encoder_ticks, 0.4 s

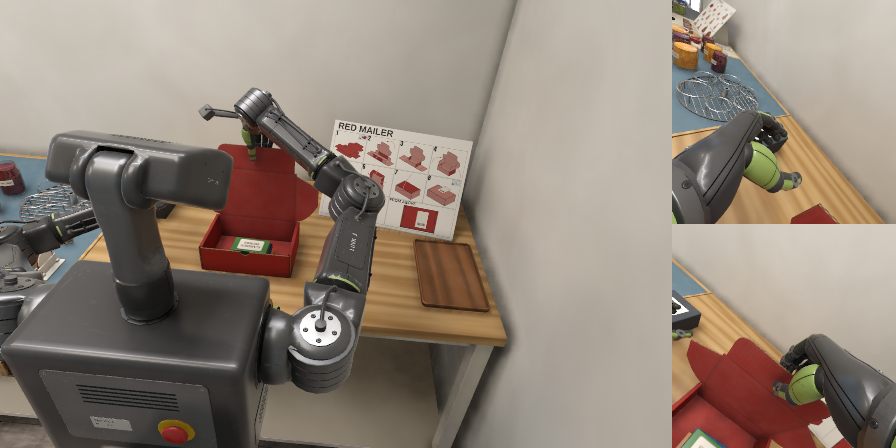R joints 98 10 -70 70 54 -80 47, 638 10 1092, 20 4 -98, 96 16 21, 15, tips 15 32 124, 21 61 125, 4 62 125, -12 60 121, -27 62 109. L joints 68 44 -68 101 8 -77 149, 668 239 981, 84 -32 -43, -36 -93 -1, 60, tips 15 -9 125, 21 -84 125, 4 -85 125, -12 -85 122, -27 -87 109. Torso joints 337. Base. Camera -355 -233 1587, 82 1 -57, 7 -100 7
3168,2167,1253,2847,2662,1140,2588,15,15,32,124,21,61,125,4,62,125,-12,60,121,-27,62,109,2819,2545,1278,3197,2143,1176,3738,60,15,-9,125,21,-84,125,4,-85,125,-12,-85,122,-27,-87,109,337,0,0,2048

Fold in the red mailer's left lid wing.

3166,2169,1252,2854,2658,1142,2593,2,15,39,124,21,55,125,4,55,125,-12,52,122,-27,54,109,2825,2513,1271,3195,2132,1148,3745,60,15,-9,125,21,-84,125,4,-84,125,-12,-85,122,-27,-87,109,337,0,0,2048
